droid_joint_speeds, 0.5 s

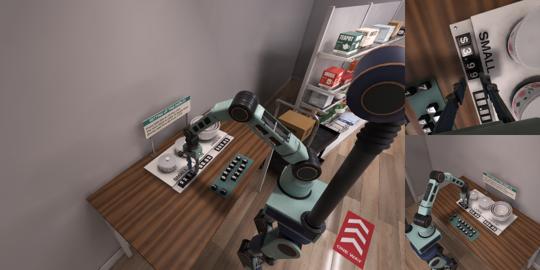R joints -23 46 -18 95 19 42 -94, 553 93 68, 0 0 -100, 100 0 0, 38. Torso joints 406. Base. Camera 50 694 944, 46 -63 -62, -81 -59 1

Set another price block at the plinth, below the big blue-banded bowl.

[0.25, -0.36, 0.00, 0.71, 0.02, -0.36, -0.40, 0.70, -0.002, 0.000, 0.000, 0.000]
